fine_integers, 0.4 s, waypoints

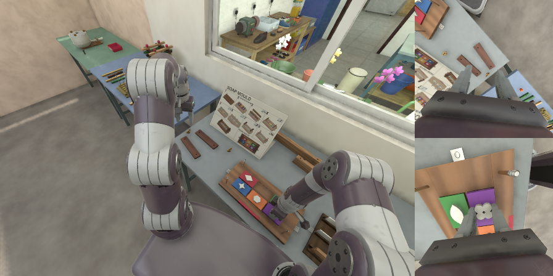R 321 -151 40, -1 1 -100, -96 29 1, 36. L 427 382 304, 0 -1 -100, -30 95 -1, 54. Base. Camera 9 37 835, 55 29 -78, 47 -88 0
32113,-15055,3970,-18757,25178,179,3561,42716,38203,30425,-4768,31017,-111,5353,0,0,0

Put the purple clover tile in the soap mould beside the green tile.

32094,-15032,3451,-18749,25182,175,2562,42731,38205,30417,-4769,31017,-114,5353,2,-2,1
